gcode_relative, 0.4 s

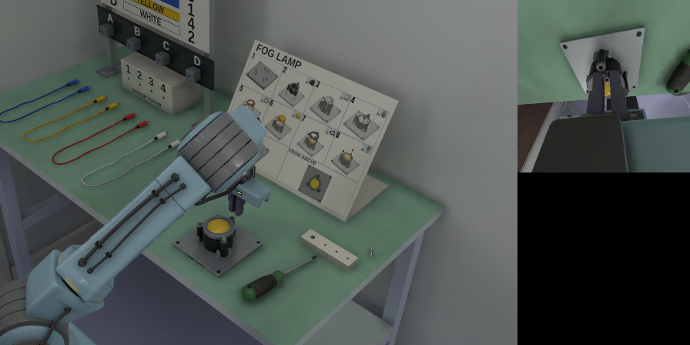R 568 33 891, 0 4 -100, 4 -100 -4, 8. Base. Camera -241 -696 1807, 62 51 -60, 66 -75 5

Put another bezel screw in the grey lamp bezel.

G91 G1 X0.2 Y8.1 Z-4.5 A0.4 B0.1 C-1.4 S0.0
